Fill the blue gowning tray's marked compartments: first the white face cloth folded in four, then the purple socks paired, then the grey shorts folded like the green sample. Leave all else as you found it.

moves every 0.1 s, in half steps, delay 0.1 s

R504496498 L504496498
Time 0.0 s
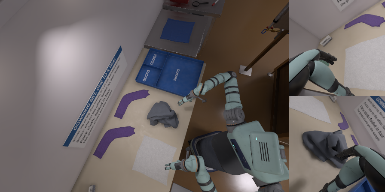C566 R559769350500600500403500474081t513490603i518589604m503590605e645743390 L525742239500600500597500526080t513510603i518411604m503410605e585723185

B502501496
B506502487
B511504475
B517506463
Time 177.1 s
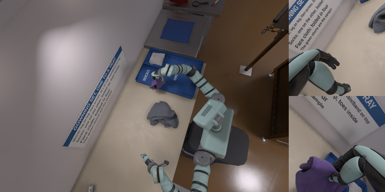C566 R500744394500600500411500545005t509523605i518539605m503542607e575745409 L484756246500600500577500436049t512491604i518430605m504430605e549735178

B500496502
B500495503
B500494503
B500493504
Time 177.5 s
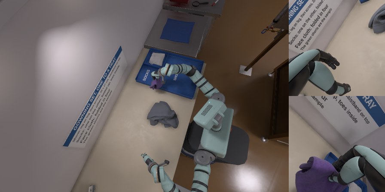C566 R500744394500600500411500545005t509523605i518539605m503542607e574745411 L485756246500600500577500436049t512491604i518430605m504430605e550735179

B500492505
B500491505
B500490505
B500490505
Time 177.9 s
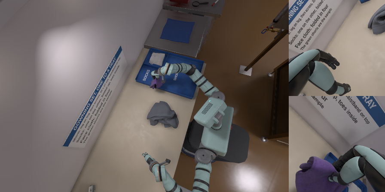C566 R500744396500600501410500544005t509523605i518539605m503542607e574745414 L487756248500600500578500438049t512491604i518430605m504430605e553735182

Ri495473481 B501490506
B501490506
B500490506
B500490505
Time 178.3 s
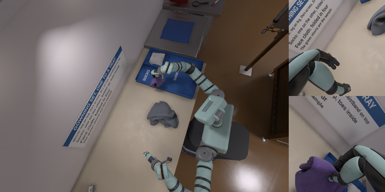C566 R500744398500600500409500542005t509523605i518539605m503542607e573745417 L489756250500600500579500439049t512491604i518430605m504430605e557735185

B500491505
B500492505
B500493504
B500493503
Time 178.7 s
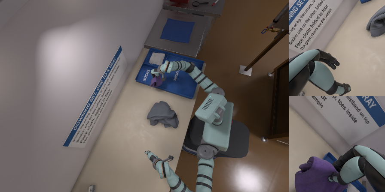C566 R500744400500600500409500541005t509523605i518539605m503542607e573745420 L491755251500600500580500440049t512491604i518430605m504430605e560735187

B500494503
B500496503
B500497502
hold
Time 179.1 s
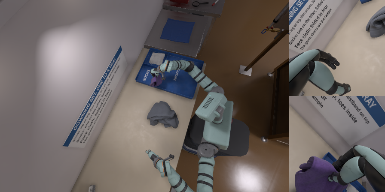C566 R499744401500600500408500540005t509523605i518539605m503542607e572745421 L493755252500600500581500441049t512491604i518430605m504430605e561735188

B500495502
B500483509
B501469517
B501461522
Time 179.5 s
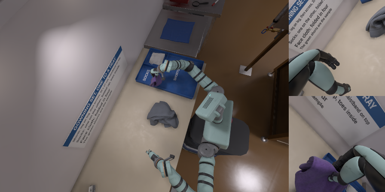C566 R499744401500600501407500538005t509523605i518539605m503542607e571745427 L495756252500600501582501443049t512491604i518430605m504430605e566735194

B501463521
B501474514
hold
hold
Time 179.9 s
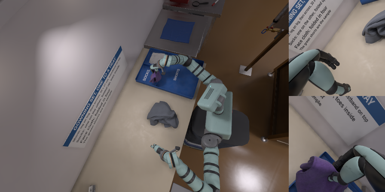C566 R498744411500600499406500533005t509523605i518539605m503542607e569745434 L502755262499600499585500447049t512491604i518430605m504430605e575735202

hold
hold
hold
hold
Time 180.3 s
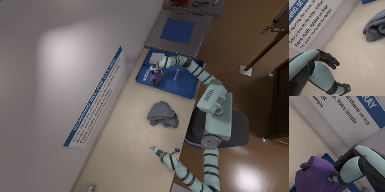C566 R498744408500600501406500533005t509523605i518539605m503542607e569745434 L501756259500600501585501447049t512491604i518430605m504430605e574735201

hold
hold
hold
hold
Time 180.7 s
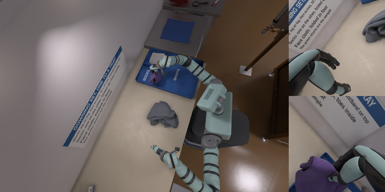C566 R498744409500600500406500533005t509523605i518539605m503542607e569745434 L501756260500600500585500447049t512491604i518430605m504430605e574735201

hold
R515498508
R528500516
R538502524500502500500
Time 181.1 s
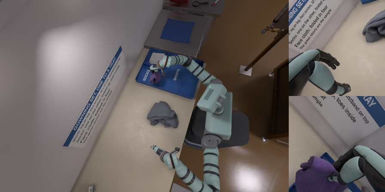C566 R500744410500600501406499533005t509523605i518539605m503542607e571745436 L501756260500600500585500447049t512491604i518430605m504430605e574735201

R544506527
R546510531
R546514531499502498500
R543518528
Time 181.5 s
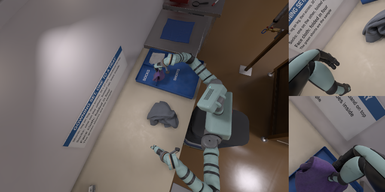C566 R509747416499600501406499534005t509523605i518539605m503542607e581747444 L501755260500600500585500447049t512491604i518430605m504430605e574735201

R537520526500502500500
R531522523
R527524518499502498500
R518526514499504498500e514522511
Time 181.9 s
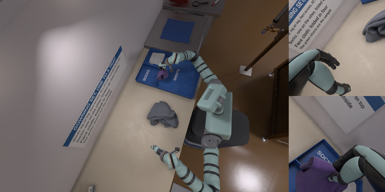C566 R516752421499600501407499536005t509523605i518539605m503542607e590750450 L501755260500600500585500447049t512491604i518430605m504430605e574735201

R511530508
R507536505
R504542505
R502542504
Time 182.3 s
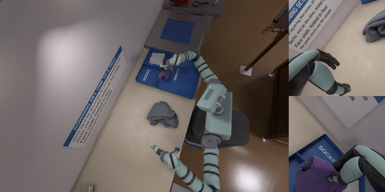C566 R518760423500600500407500537005t509523605i518539605m503542607e593755452 L501756260500600500585500447049t512491604i518430605m504430605e574735201

R497538504
R486528507
R474516510
R462510514
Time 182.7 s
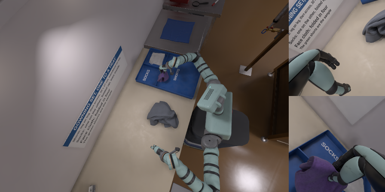C566 R516768424500600500407500537005t509523605i518539605m503542607e592760452 L501755260500600500585500447049t512491604i518430605m504430605e574735201

R453508518e460528482
R452508521e459528480
R455510517e464524480
R459512516
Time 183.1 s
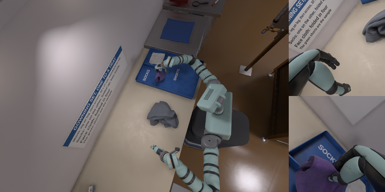C566 R505771428501600500407501537005t509523605i518539605m503542607e584764448 L501756260500600500585500447049t512491604i518430605m504430605e574735201

R461512517
R461514517
R461516517
R463516516
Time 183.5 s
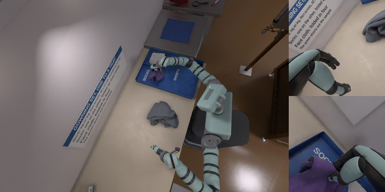C566 R496775432501600500407501537005t509523605i518539605m503542607e578767444 L501755260500600500585500447049t512491604i518430605m504430605e574735201

R463516516
R462518514
R465518515
R465520515
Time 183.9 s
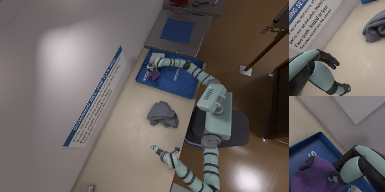C566 R487780436501600500407501537005t509523605i518539605m503542607e573769440 L501756260500600500585500447049t512491604i518430605m504430605e574735201

R467520514
R467522514
R467524514
R470522512
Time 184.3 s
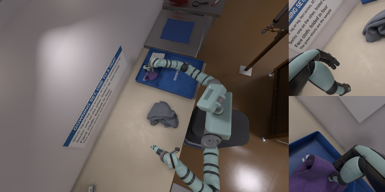C566 R479785439501600500407501537005t509523605i518539605m503542607e568770435 L501755260500600500585500447049t512491604i518430605m504430605e574735201

R474520510
R480516510
R487510506
R495504503
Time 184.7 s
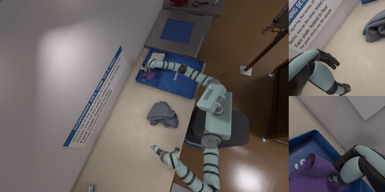C566 R473790441501600500407501537005t509523605i518539605m503542607e565770432 L501756260500600500585500447049t512491604i518430605m504430605e574735201

hold
hold
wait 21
R503498501
R503500501
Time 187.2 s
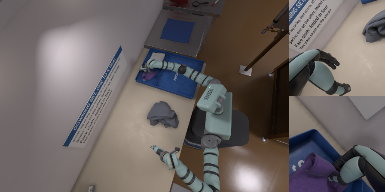C566 R472791442500600500407500537005t509523605i518539605m503542607e564770431 L501756260500600500585500447049t512491604i518430605m504430605e574735201

R501500502
R501502502
R502502499499502503500
R503502501
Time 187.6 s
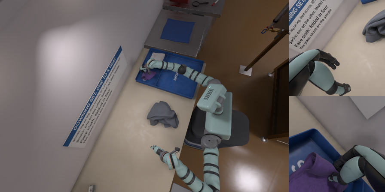C566 R472792442500600500407500538005t509523605i518539605m503542607e564771431 L501756260500600500585500447049t512491604i518430605m504430605e574735201

hold
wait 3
R502496499t509545476i496476484m502484490
R500496500500498500500t507534488i498486493m501491494
Rt504512497i500507500m500506498
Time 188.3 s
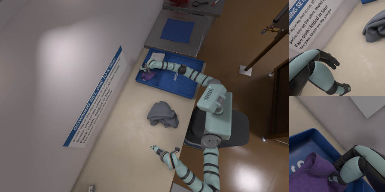C566 R472792442499600500407500538005t509523605i518540605m503542607e564771431 L501756260500600500585500447049t512491604i518430605m504430605e574735201

R502496499t504498500i500517502m501511498
R502496499500500500500t504491499i500522499m502518498
Rt504487499i499521497m503520498
Rt502488498i500511498m502514499
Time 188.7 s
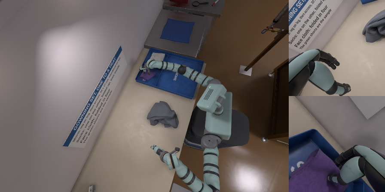C566 R471792442500600500407500537026t513520605i518559606m503557605e564770431 L501756260500600500585500447049t512491604i518430605m504430605e574735201

Rt500496499i500502500m501505500
Rt499501500i500497501m500502501
Rt499511500i500496501m499499501
Rt501522496i500489498m499495499
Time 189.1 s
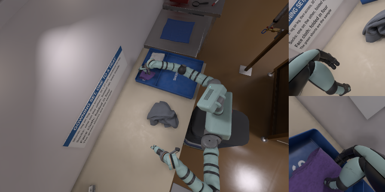C566 R471791442500600500407500537038t513514604i518565605m504564604e564770431 L501755260500600500585500447049t512491604i518430605m504430605e574735201

Rt503531490i500482496m500490498
Rt502519494i500487497m500492498
R504496500t500505499i500496499m500495500
Rt499499502i500498500m500498501
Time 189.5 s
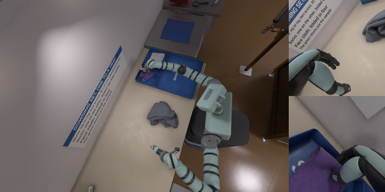C566 R471792442500600500407500537009t514534600i518555604m504557603e564770431 L501756260500600500585500447049t512491604i518430605m504430605e574735201

R504488500t499497502i500499501m500500501
R503474501t499494502i500501501
R503460501t499485502i500508501m500507501
R504448500t499489502i500505501m500504501
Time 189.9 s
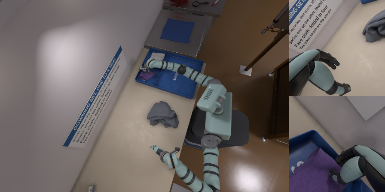C566 R471788442500600500407500537016t513529603i518556605m504557604e563768430 L501756260500600500585500447049t512491604i518430605m504430605e574735201

R507444501500498500500t500489501i500505500m500505500
R509444500500496500500t500497500i500501500m500501500
R515446499502494499500t500494500i500504500m500504500
R523446498502492499500t500499500i500501500m500500501
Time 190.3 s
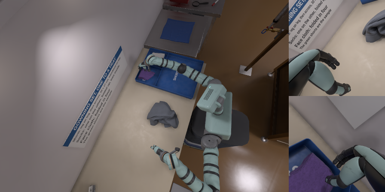C566 R472777442500600500406500535032t513518604i518562605m504562605e562761429 L501756260500600500585500447049t512491604i518430605m504430605e574735201

R532448498500490500500t500494500i500505500m500505500
R540450496498490501500t500499500i500501500m500501500
R548452494499492498500t500495500i500505500m500505500
R557454494499492498500t500499500i500501500m500501500
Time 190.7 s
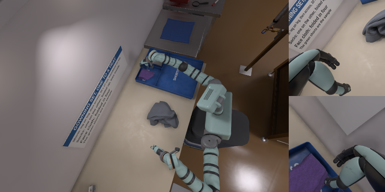C566 R479766441500600500404500528040t512513604i518565605m503565605e566759434 L501756260500600500585500447049t512491604i518430605m504430605e574735201

R563458492500490500500t500496500i500504500m500504500
R569462491500490500500t500499500i499500500m500501500
R572466492497492499500t500497500i500503500m500503500
R570470493496492497500t500499500i500501500m500501500
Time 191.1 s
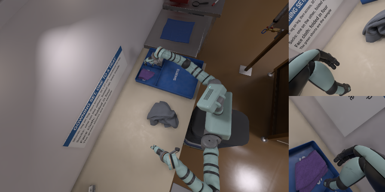C566 R493757439499600501402499522045t512511604i518568605m503569605e575759442 L501756260500600500585500447049t512491604i518430605m504430605e574735201

R561478493498494496500t500498500i500502500m500502500
R547484492499494498500
R531490496
hold
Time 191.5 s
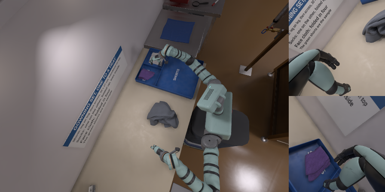C566 R505753438500600501401500517049t512509604i518570605m503570605e582758447 L501755260500600500585500447049t512491604i518430605m504430605e574735201

hold
L500500509500506500500
L499504521500512500500
L497508530500518500500
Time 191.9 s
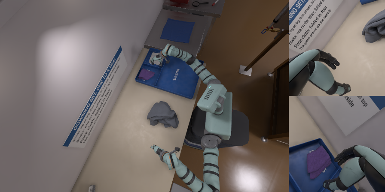C566 R505753438500600500401500517049t512509604i518570605m503571605e582757447 L501756261500600500583500444049t512491604i518430605m504430605e572736202

L496512538500524500500
L494514543500528500500
L493514546500530500500i500501500m500501500
L492514548501530502500
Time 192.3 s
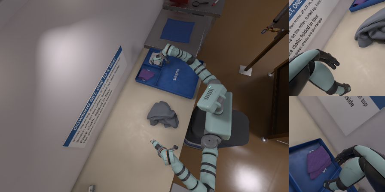C566 R505753438500600500401500517049t512509604i518570605m503571605e582757447 L500759270500600500571500429049t512491604i518430605m504430605e563738204

L493516550501530502500t501499500m500500501
L493516550500530500500m500501500
L492514548500530500500m499500500
L495514545500528500500t500499500i500501500m500501500
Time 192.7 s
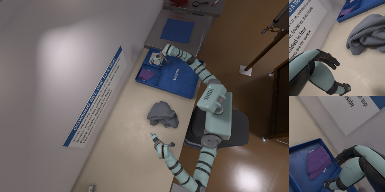C566 R505753438500600500401500517049t512509604i518570605m503571605e582757447 L497763281500600500552500415047t513491604i518430605m504431605e552742208

L495512540500526500500
L495508531501520502500
L498506523501514502500
L501502511500508500500
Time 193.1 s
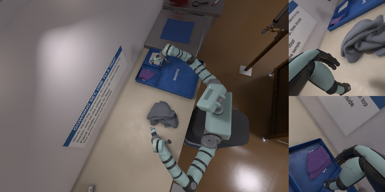C566 R505753438500600500401500517049t512509604i518570605m503571605e582757447 L496766289500600500537500407046t513490604i518431605m504431605e545746213

hold
hold
hold
hold
hold
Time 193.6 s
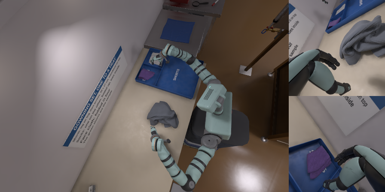C566 R505753438500600500401500517049t512509604i518570605m503571605e582757447 L496767290500600500534500406046t513490604i518431605m504431605e544746213

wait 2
L499500507500502500500
L498506514500506500500
L496512520501508502500
L496516524501510502500t500501500i500499500m500499500e477508518
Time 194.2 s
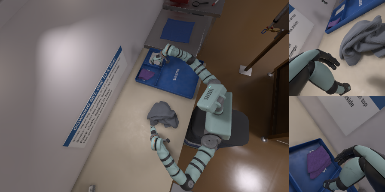C566 R505753438500600500401500517049t512509604i518570605m503571605e582757447 L495768292500600500532500405046t513490604i518431605m504431605e542747215

L496518529500512500500
L497520530500512500500
L494524529502512499500
L494526529500512500500t500501500i500499500m500499500
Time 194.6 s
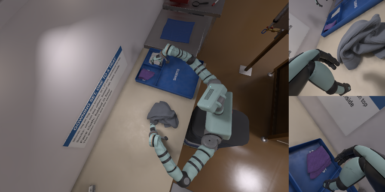C566 R505753438500600500401500517049t512509604i518570605m503571605e582757447 L494773299500600500523500403047t513491604i518431605m504430605e537750219

L498526528501512502500
L499526525501512502500
R504496498 L498526523500512500500
L498528523500510500500
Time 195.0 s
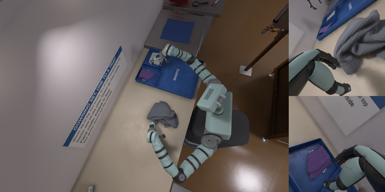C566 R505753438500600500401500517049t512509604i518570605m503571605e582757447 L492780305500600500514500401049t513491604i518430605m504430605e532754223

L501530524
L500530522
L500530518
L503532514
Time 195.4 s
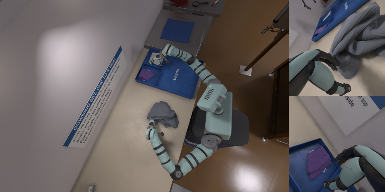C566 R505753438500600500401500517049t512509604i518570605m503571605e582757447 L492787310500600500510500401049t513491604i518430605m504430605e530758226

L503532510
L502530504
L503524501
L503516501
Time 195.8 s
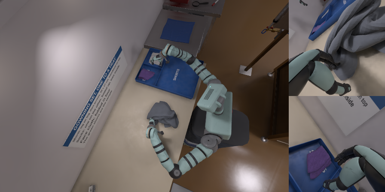C566 R505753438500600500401500517049t512509604i518570605m503571605e582757447 L492794312500600500510500401049t513491604i518430605m504430605e529762227

L502508499
L502500499
hold
hold
hold
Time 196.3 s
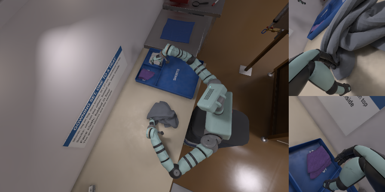C566 R505753438500600500401500517049t512509604i518570605m503571605e582757447 L492796312500600500510500401049t513491604i518429605m503429605e529763227

Li500499500m499500500
hold
L502500499
hold
L502500499
L502502499
Li501500500
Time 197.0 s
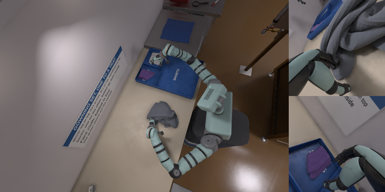C566 R505753438500600500401500517049t512509604i518570605m503571605e582757447 L492797312500600500511500401049t513491604i518429605m503430605e529763227

L502502499m501500500
hold
hold
L501502497
Lm500499501
L502502499
L502504499i499500500
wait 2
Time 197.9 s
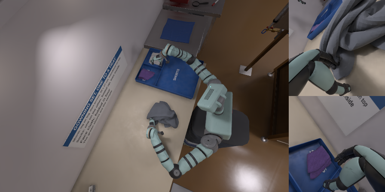C566 R505753438500600500401500517049t512509604i518570605m503571605e582757447 L492797312500600501511501401049t513492604i518429605m504430605e529763227

Lt500495500i500505500m500504500
L502502499m500505500
Lt500495500i500505500m500505500
Lt500496500i500505500m500505500
Lt500496500i500505500m500505500
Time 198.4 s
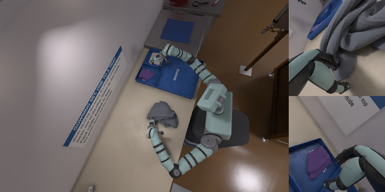C566 R505753438500600500401500517049t512509604i518570605m503571605e582757447 L492797313500600501511501401039t513486604i518434605m504434605e529763227

Lt500496500i500505500m500505500
Lt500497500i500505500m500504500
Lt500497500i500505500m500504500
Lt500497500i500505500m500504500
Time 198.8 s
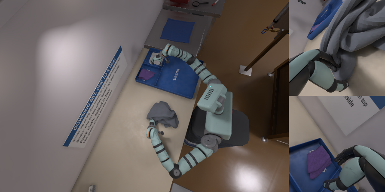C566 R505753438500600500401500517049t512509604i518570605m503571605e582757447 L492797313500600501511501401031t513482604i518438605m504439605e529763227

Lt500496500i500505500m500504500
Li500505500m500504501
Lt500496500i500505500m500504501
Lt500496500i500506500m500504500
